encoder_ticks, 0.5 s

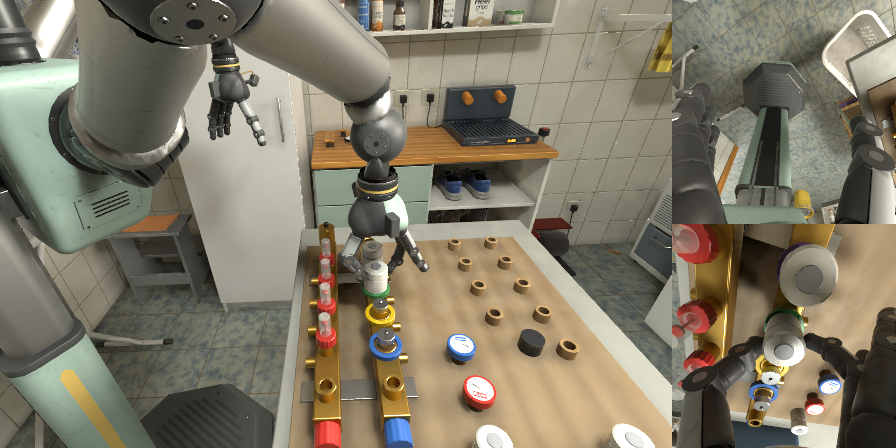R joints 33 126 -45 133 -64 17 149, 260 -513 108, 1 0 -100, 82 -57 1, 36, tips 0 -28 144, 23 89 140, 0 26 146, -23 81 145. L joints 136 5 -106 106 -65 41 -77, 408 -47 239, 0 0 -100, 0 -100 0, 126, tips 0 76 145, 23 -74 147, 0 -74 147, -23 -74 147. Torso joints 738. Base. Camera -152 -726 482, 70 49 -52, 56 -83 -4
2419,3483,1538,3558,1317,2242,3739,36,0,-28,144,23,89,140,0,26,146,-23,81,145,3599,2110,847,3255,1305,2517,1177,126,0,76,145,23,-74,147,0,-74,147,-23,-74,147,738,0,0,2048

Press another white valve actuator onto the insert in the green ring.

2417,3483,1543,3556,1313,2246,3738,48,0,-35,145,23,94,136,0,33,146,-23,90,140,3599,2109,847,3255,1305,2517,1177,126,0,76,145,23,-74,147,0,-74,147,-23,-74,147,738,0,0,2048
